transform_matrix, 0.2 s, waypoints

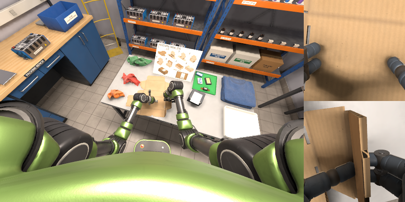R 509 -146 60, -1 -34 -94, -3 -94 34, 0, tips 0 -5 127, 12 9 129, -12 8 130. L 519 50 22, 38 4 -92, -1 -100 -4, 90, tips 0 54 145, 12 -53 147, -12 -53 147. Base. Camera 91 3 872, 45 3 -89, 6 -100 0
right matrix: 1.000 -0.028 -0.007 0.509 -0.029 -0.940 -0.340 -0.146 0.003 0.340 -0.941 0.060; gripper: 0.000; thumb: 0.000 -0.005 0.127; index: 0.012 0.009 0.129; middle: -0.012 0.008 0.130
left matrix: 0.924 -0.009 0.382 0.519 -0.025 -0.999 0.037 0.050 0.381 -0.044 -0.923 0.022; gripper: 0.090; thumb: 0.000 0.054 0.145; index: 0.012 -0.053 0.147; middle: -0.012 -0.053 0.147
base: 0.000 0.000 0.000

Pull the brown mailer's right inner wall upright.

right matrix: 1.000 -0.025 -0.013 0.507 -0.029 -0.901 -0.432 -0.126 -0.001 0.433 -0.902 0.070; thumb: 0.000 0.008 0.117; index: 0.012 -0.002 0.122; middle: -0.012 -0.006 0.121
left matrix: 0.926 -0.019 0.377 0.519 -0.033 -0.999 0.031 0.050 0.376 -0.041 -0.926 0.008; gripper: 0.091; thumb: 0.000 0.057 0.146; middle: -0.012 -0.049 0.148
